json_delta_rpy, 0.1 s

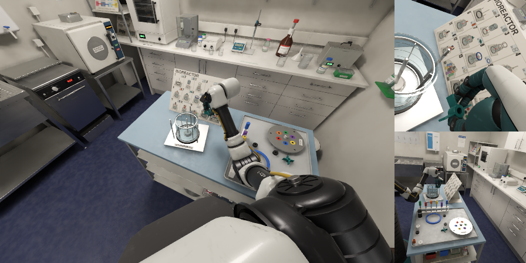R 526 -323 205, -1 0 -100, 100 2 -1, 18, tips 15 30 124, 24 62 125, 6 64 125, -10 42 56, -22 42 51. Base. Head -25 50. Camera 61 -37 688, 58 -27 -77, -42 -91 0

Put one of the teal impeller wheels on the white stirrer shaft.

{"arm": {"position": {"x": 0.5, "y": 0.1, "z": -0.2}, "grip": 0.03}, "base": {"forward": 0.0, "left": 0.0, "turn_left": 2.7}}
